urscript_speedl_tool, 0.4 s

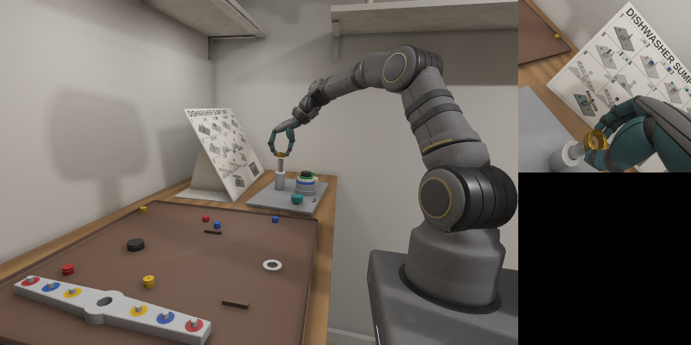R 74 146 901, -2 100 -2, -96 -2 27, 23, tips 13 20 104, 20 56 105, 6 56 105. Base. Camera 283, 1 23 97, 100 -3 0

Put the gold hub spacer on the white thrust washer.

speedl(in_tool([0.004, 0.002, 0.012, 0.05, -0.05, 0.00]), a=5)
rq_move(228)
set_thumb([0.000, 0.000, 0.000])
set_index([0.000, 0.000, 0.000])
set_middle([0.000, 0.000, 0.000])
set_base([0.000, 0.000, 0.000])
